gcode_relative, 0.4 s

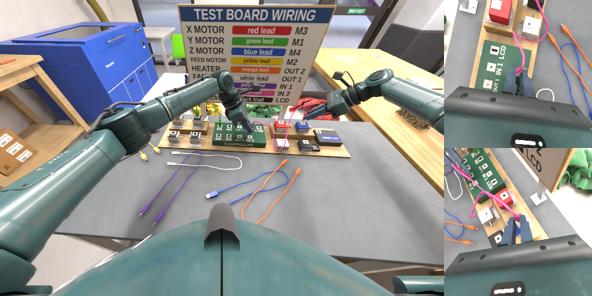R 618 -347 109, 26 62 -74, 91 -41 -2, 11. L 567 -107 85, -4 -52 -85, -100 8 -1, 11. Base. Head 0 47. Camera 109 0 467, 68 0 -73, 0 -100 0

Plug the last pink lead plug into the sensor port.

T1 G91 G1 X-0.7 Y-2.0 Z-16.2 A-1.6 B-0.1 C0.0 S0.2
T2 G91 G1 X0.0 Y1.4 Z-16.0 A-1.3 B0.0 C0.0 S0.0
